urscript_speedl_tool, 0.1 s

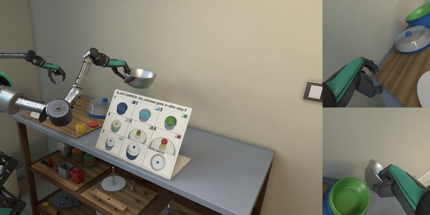R -187 323 1312, 37 90 25, 76 -44 48, 0, tips 15 44 123, 20 59 125, 4 54 124, -13 53 122, -27 57 109. L -671 441 1613, 21 97 11, -86 23 -46, 40, tips 15 -19 124, 23 -74 125, 7 -74 125, -10 -40 66, -21 -39 59. Base. Camera 617, 2 35 94, 100 -5 0

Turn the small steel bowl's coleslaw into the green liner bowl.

speedl(in_tool([-0.001, -0.004, 0.013, 0.01, -0.11, 0.30]), a=5) # right
rq_move(255) # right
set_thumb([0.000, 0.000, 0.000]) # right
set_index([0.000, 0.000, 0.000]) # right
set_middle([0.000, 0.000, 0.000]) # right
set_ring([0.000, 0.000, 0.000]) # right
set_little([0.000, 0.000, 0.000]) # right
speedl(in_tool([0.000, 0.000, 0.000, 0.00, 0.00, 0.00]), a=5) # left
rq_move(149) # left
set_thumb([0.000, 0.000, 0.000]) # left
set_index([0.000, 0.000, 0.000]) # left
set_middle([0.000, 0.000, 0.000]) # left
set_ring([0.000, 0.000, 0.000]) # left
set_little([0.000, 0.000, 0.000]) # left
set_base([0.000, 0.000, 0.00])
